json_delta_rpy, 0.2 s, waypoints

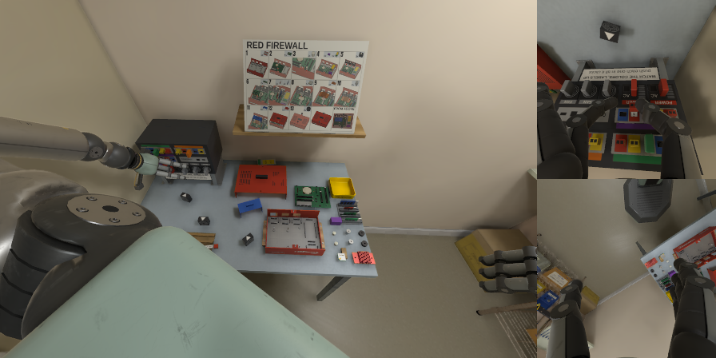R 383 -271 1329, 0 0 -100, 0 100 0, 126, tips 0 -75 145, 23 74 147, 0 74 147, -23 74 147. L 333 718 1060, 50 22 -84, -40 92 0, 25, tips 0 22 145, 23 -102 129, 0 -21 146, -23 -101 131. Base. Camera 116 45 1657, 54 36 -76, 56 -83 0

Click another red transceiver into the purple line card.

{"right": {"position": {"x": 0.8, "y": 0.2, "z": -0.2}}, "left": {"position": {"x": 6.1, "y": -8.4, "z": -2.4}, "rotation": {"roll": 0.6, "pitch": -1.7, "yaw": -2.2}, "thumb": {"thumb_x": 0.0, "thumb_y": 0.4, "thumb_z": 0.0}, "index": {"index_x": 0.0, "index_y": 0.3, "index_z": 0.3}, "middle": {"middle_x": 0.0, "middle_y": -0.7, "middle_z": 0.0}, "ring": {"ring_x": 0.0, "ring_y": -1.6, "ring_z": -1.6}}, "base": {"forward": 0.1, "left": 0.1, "turn_left": 0.0}}
